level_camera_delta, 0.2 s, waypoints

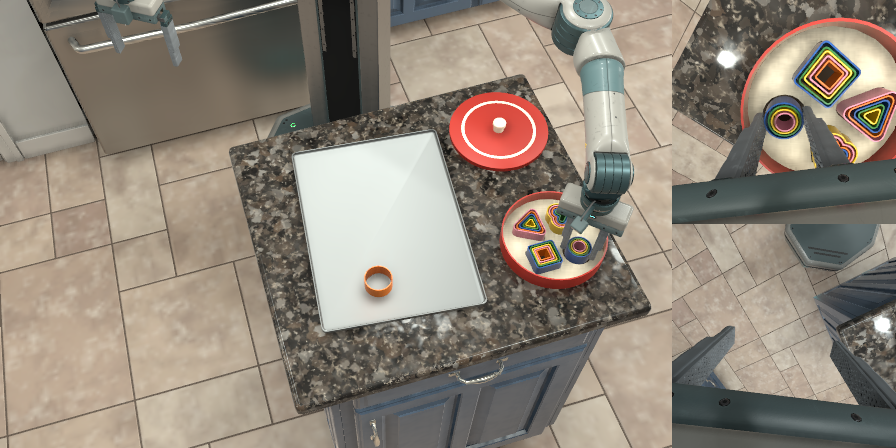R -478 1246 1242, 0 100 0, 94 0 -33, 128. L 418 1449 843, 0 100 0, -88 0 47, 49. Base. Camera 1481, -5 84 53, 100 6 0

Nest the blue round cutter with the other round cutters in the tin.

R500500500500500500500 L501501500500500499506
